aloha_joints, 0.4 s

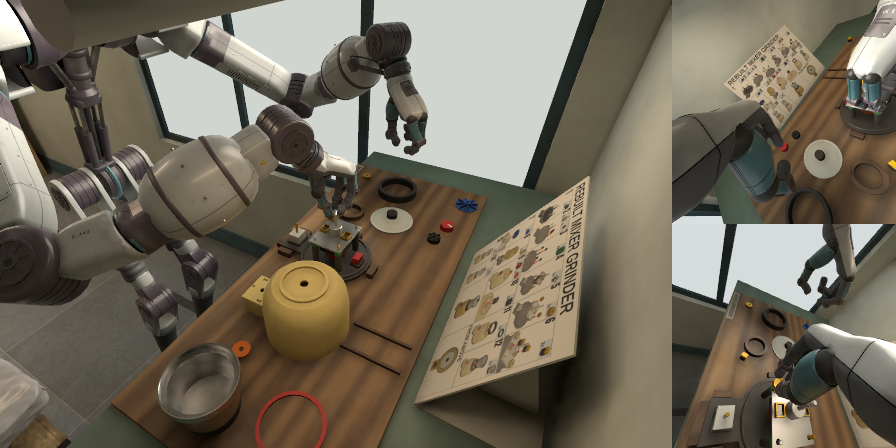R joints 70 24 -56 101 61 -73 -6, 666 85 128, 0 0 -100, 40 92 0, 4, tips 21 46 153, 33 70 155, 9 71 154. L joints 53 39 -15 102 54 -87 -5, 739 303 196, 0 0 -100, -87 50 1, 13, tips 24 -35 133, 26 -82 136, 9 -55 92. Torso joints 518. Base. Camera 1026 -508 629, -40 67 -62, 87 50 -2
[0.928, 0.676, -0.262, 1.784, 0.948, -1.524, -0.092, 0.11, 0.024, -0.035, 0.133, 0.026, -0.082, 0.136, 0.009, -0.055, 0.092, 1.214, 0.427, -0.979, 1.770, 1.072, -1.272, -0.097, 0.04, 0.021, 0.046, 0.153, 0.033, 0.070, 0.155, 0.009, 0.071, 0.154, 0.518, 0.000, 0.000, 0.000]

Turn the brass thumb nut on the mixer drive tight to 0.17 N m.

[0.932, 0.676, -0.262, 1.783, 0.948, -1.525, -0.092, 0.11, 0.024, -0.034, 0.133, 0.026, -0.083, 0.135, 0.009, -0.055, 0.093, 1.128, 0.354, -0.982, 1.915, 0.488, -1.536, 0.742, 0.05, 0.021, 0.045, 0.153, 0.033, 0.071, 0.155, 0.009, 0.072, 0.155, 0.517, 0.000, 0.000, 0.000]
